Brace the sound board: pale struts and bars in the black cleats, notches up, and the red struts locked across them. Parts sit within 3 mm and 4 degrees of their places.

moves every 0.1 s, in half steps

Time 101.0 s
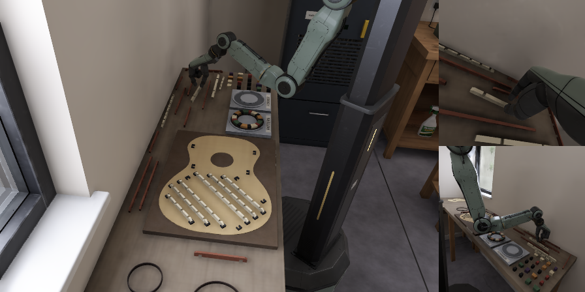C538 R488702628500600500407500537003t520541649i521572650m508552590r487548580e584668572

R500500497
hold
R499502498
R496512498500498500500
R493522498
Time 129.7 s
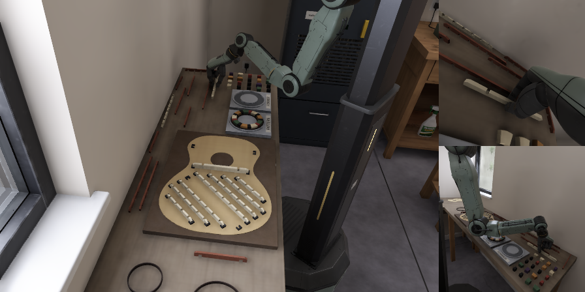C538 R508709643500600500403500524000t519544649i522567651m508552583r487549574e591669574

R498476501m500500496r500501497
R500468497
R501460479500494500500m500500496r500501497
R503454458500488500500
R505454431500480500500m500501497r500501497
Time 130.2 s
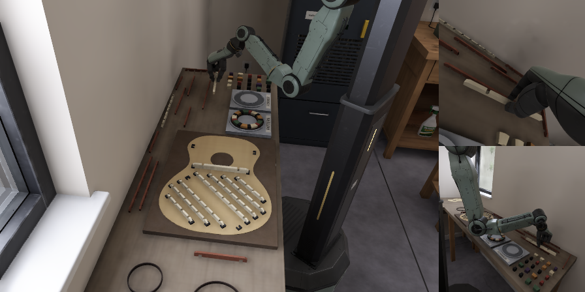C538 R509699636500600500402500518000t519544649i522568651m508552577r487550570e591669574

R505458411500474500500
R506472402498470501500
R508484398498468501500m500501499r500501499
R507492397498466501500
R507498397497464500500
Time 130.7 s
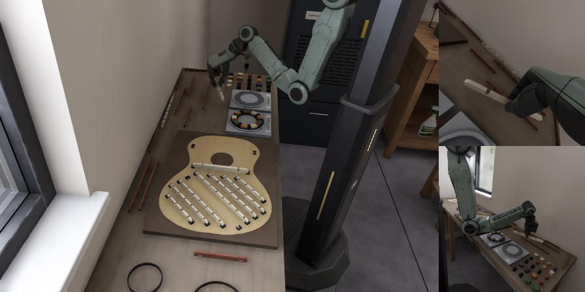C538 R510693609499600501401499488000t519544649i522568651m508554576r487551567e597671564

R508502398497462500500
R506502402498462501500
R506502405497464502500
R507502407496464501500
R507500407496464501500
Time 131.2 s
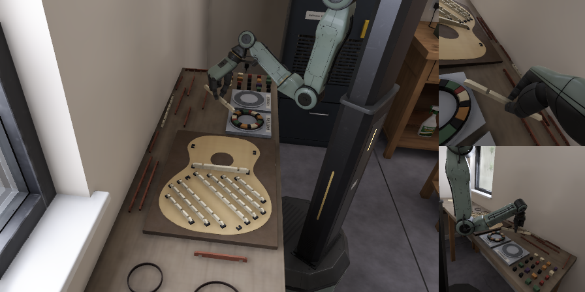C538 R512693582498600500411498455000t519544649i522568651m508554576r487551567e602672558

R507500407496464501500
R507502410497462500500
R505502408498462501500
R506500405497464502500
R507500404496464501500
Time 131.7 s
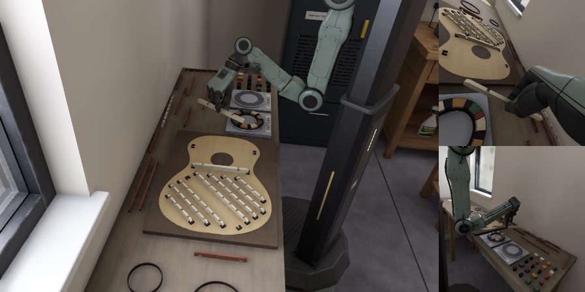C538 R513693556497600498432497427000t519544649i522568651m508554576r487551567e605672555

R508502401496464501500
R505502398496464501500
R506502395497464500500
R507502394497466500500
R507508397496468501500
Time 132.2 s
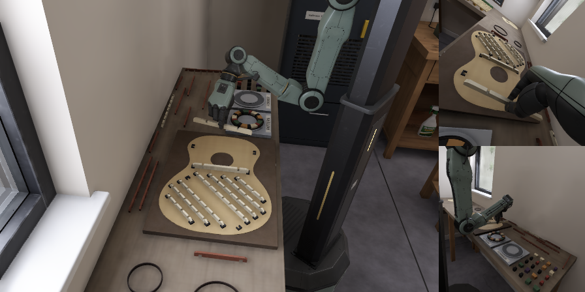C538 R515693528498600496459496409000t519544649i522568651m508554576r487551567e603672555

R506516400496472501500t502509497
R506524415496476501500
R504532436496482501500
R502534463497490500500
R501530484
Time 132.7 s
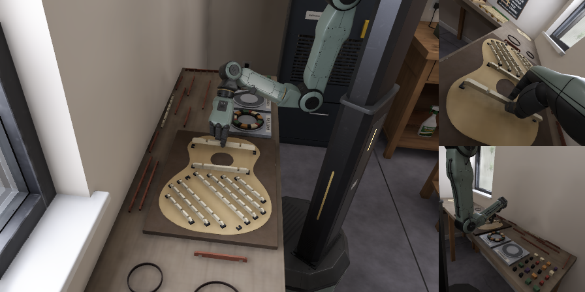C538 R516701511499600495475495403000t520544649i522568651m508554576r487551567e600672553

R499518496
hold
hold
hold
R502500499507498500500
R503500498512496499500
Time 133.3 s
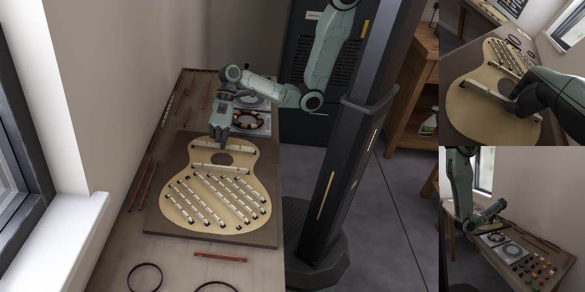C538 R516703510499600496476496403000t520544649i522568651m508554576r487551567e600672553

R503500498510496497500
R502500499506498498500
R500502497503498500500
R500504497
R499506498
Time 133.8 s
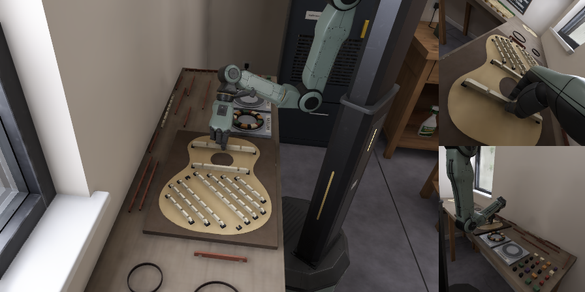C538 R517703510500600502478502402000t520544649i522568651m508554576r487551567e599672553

R500506500
R500506500
R500506500
R500504500
hold
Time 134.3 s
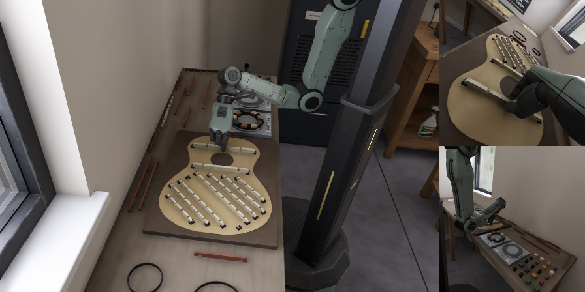C538 R517705510500600502478502402000t520544649i522568651m508554576r487551567e599672553

hold
Rt501504499i501495499
Rt500501500i500500501
Rt500499500i500501500
hold
